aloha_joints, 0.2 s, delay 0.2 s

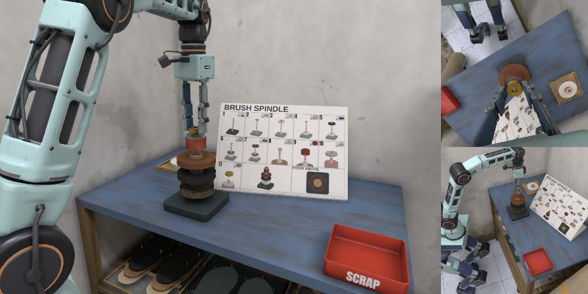R joints -7 19 27 76 -9 87 -155, 475 217 249, 1 0 -100, -14 99 0, 41. Torso joints 239. Base. Camera 22 -424 443, 61 72 -31, 76 -65 0
[-0.115, 0.335, 0.467, 1.322, -0.150, 1.512, -2.713, 0.30, 0.239, 0.000, 0.000, 0.000]

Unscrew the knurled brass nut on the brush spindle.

[-0.198, 0.326, 0.354, 1.318, -0.117, 1.512, -1.988, 0.36, 0.239, 0.000, 0.000, 0.000]
